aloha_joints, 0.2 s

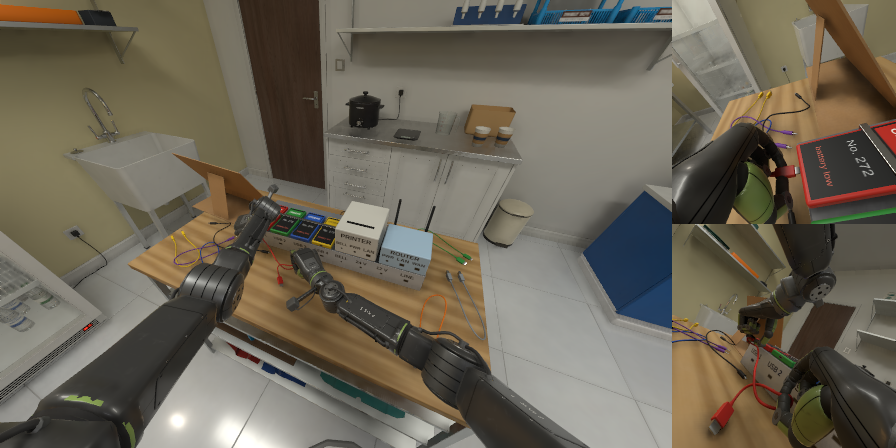R joints 43 -2 -69 58 -56 -17 106, 596 181 55, 51 50 -70, 62 34 70, 0, tips 19 40 105, 20 49 106, 7 45 62, -10 43 56, -22 42 51. L joints 62 5 -14 27 -27 -71 100, 712 351 77, 33 2 -94, -9 -99 -6, 0, tips 13 -35 106, 19 -56 108, 7 -45 63, -10 -43 56, -22 -42 51. Torso joints 468. Base. Head 4 39. Camera 109 8 628, 77 5 -63, 7 -100 0
[1.090, 0.094, -0.239, 0.475, -0.467, -1.245, 1.739, 0.00, 0.013, -0.035, 0.106, 0.019, -0.056, 0.108, 0.007, -0.045, 0.063, -0.010, -0.043, 0.056, -0.022, -0.042, 0.051, 0.752, -0.029, -1.200, 1.005, -0.982, -0.290, 1.857, 0.00, 0.019, 0.040, 0.105, 0.020, 0.049, 0.106, 0.007, 0.045, 0.062, -0.010, 0.043, 0.056, -0.022, 0.042, 0.051, 0.468, 0.000, 0.000, 0.000, 0.067, 0.680]

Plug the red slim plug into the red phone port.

[1.100, 0.088, -0.241, 0.460, -0.468, -1.237, 1.743, 0.00, 0.020, -0.056, 0.093, 0.023, -0.036, 0.093, 0.007, -0.045, 0.062, -0.010, -0.043, 0.056, -0.022, -0.042, 0.051, 0.752, -0.030, -1.198, 1.001, -0.987, -0.287, 1.861, 0.00, 0.020, 0.058, 0.093, 0.023, 0.033, 0.093, 0.007, 0.045, 0.062, -0.010, 0.043, 0.056, -0.021, 0.041, 0.051, 0.468, 0.000, 0.000, 0.000, 0.067, 0.680]
